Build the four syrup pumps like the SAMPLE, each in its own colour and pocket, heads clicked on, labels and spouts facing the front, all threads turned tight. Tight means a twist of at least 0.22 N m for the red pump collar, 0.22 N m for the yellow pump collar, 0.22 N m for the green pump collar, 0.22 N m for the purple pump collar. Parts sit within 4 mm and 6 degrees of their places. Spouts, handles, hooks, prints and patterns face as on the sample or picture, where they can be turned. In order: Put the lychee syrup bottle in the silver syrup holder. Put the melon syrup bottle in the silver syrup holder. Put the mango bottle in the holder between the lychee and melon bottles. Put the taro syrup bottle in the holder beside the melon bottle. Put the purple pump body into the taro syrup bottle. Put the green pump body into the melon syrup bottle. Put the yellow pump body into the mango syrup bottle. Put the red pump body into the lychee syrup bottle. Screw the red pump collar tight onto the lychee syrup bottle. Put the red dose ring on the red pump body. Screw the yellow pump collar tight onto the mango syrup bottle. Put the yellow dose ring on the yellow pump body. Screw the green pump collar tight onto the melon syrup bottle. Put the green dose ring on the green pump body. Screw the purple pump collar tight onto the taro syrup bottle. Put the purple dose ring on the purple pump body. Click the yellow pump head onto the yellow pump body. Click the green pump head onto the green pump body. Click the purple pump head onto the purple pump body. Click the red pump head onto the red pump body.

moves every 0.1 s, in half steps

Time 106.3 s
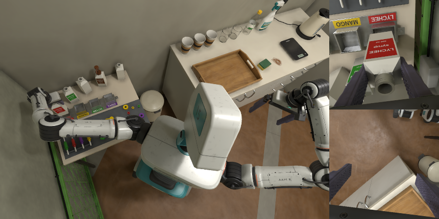C567 R640684321500600500409500541128e658646254 L360774361489597523410501456056e413675296

hold
hold
L502500501
L500504500
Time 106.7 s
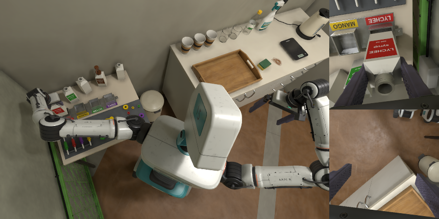C567 R640684321500600500409500541128e658646254 L359774361489597523410500457056e413675296

L500518500
L500532500
L500540500
L500542500
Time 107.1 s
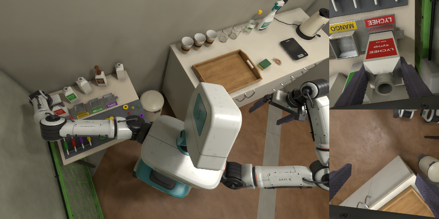C567 R640684321500600500409500541128e658646254 L359781361489597523410500457056e412679297

L500538500
L500534500
L500520500
L500506500
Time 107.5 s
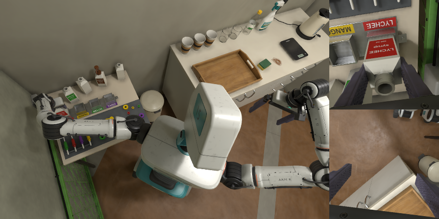C567 R640684321500600500409500541128e658646254 L359788361489597523410500457056e411683299

hold
hold
L500500500500500500520
hold
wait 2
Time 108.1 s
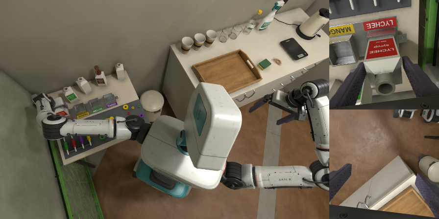C567 R640684321500600500409500541128e658646254 L359788361489597523410500457075e411683299

hold
hold
L501490498
L503468492e505474492
L505446484
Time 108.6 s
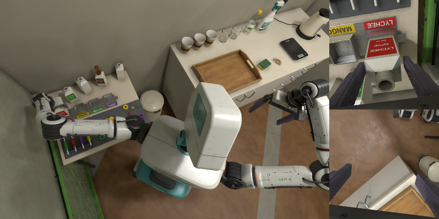C567 R640684321500600500409500541128e658646254 L359785360489597523410500457076e411680298

L509428482
L510426487497500498509
L512436500494498494500
L513452525493496493500
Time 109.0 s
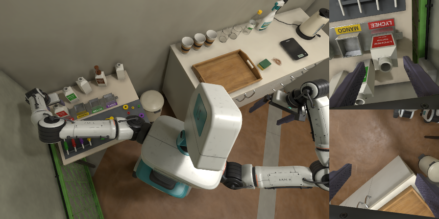C567 R640684321500600500409500541128e658646254 L362769358490597521410500456076e414671294

L512464552488494493500
L516478573485494493500
L516490588485494493500
L514500591486494492500
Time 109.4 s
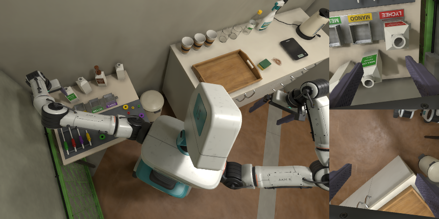C567 R640684321500600500409500541128e658646254 L365763373495599511412500452085e413672310

L513506588486494492500
L512508576487494494500
L508508555490496496500
L504506531496498500500
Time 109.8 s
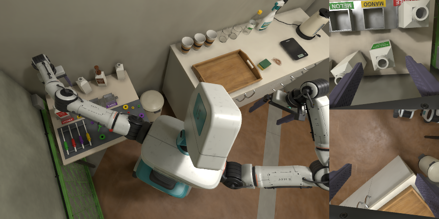C567 R640684321500600500409500541128e658646254 L368765389500600501414500449085e415685331

L500502512500498500500
L498500503
hold
hold
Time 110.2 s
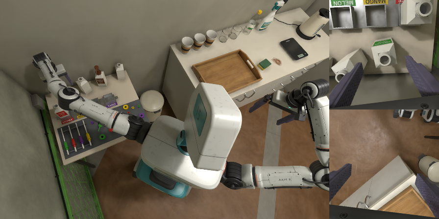C567 R640684321500600500409500541128e658646254 L368765391500600500415501448085e415687334

hold
L500528500499496502500
L499560497499494502500
L500586500500496500500
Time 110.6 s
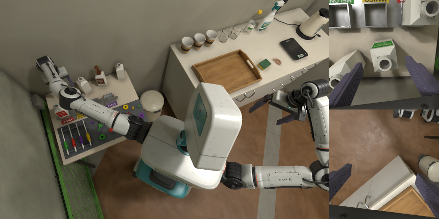C567 R640684321500600500409500541128e658646254 L368774391500600500416500446085e416689335

L498594499
L500578500
L499548502
L500520500
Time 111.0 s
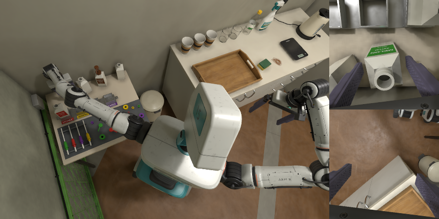C567 R640684321500600500409500541128e658646254 L368789391500600500416500445085e418697340

hold
L498500499
L500500500500500500466
L500500500
hold
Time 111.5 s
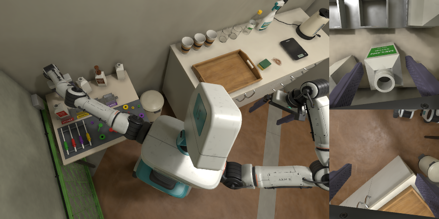C567 R640684321500600500409500541128e658646254 L368789391500600500416500445076e418697340

hold
hold
hold
L500496500
L502478501
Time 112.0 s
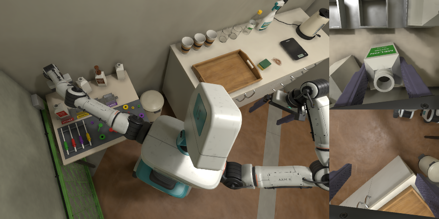C567 R640684321500600500409500541128e658646254 L368789391500600500416500445055e418697340

L507458500500502500500
L528444494500504500500
L549440486500506500500
L570446482501508498500
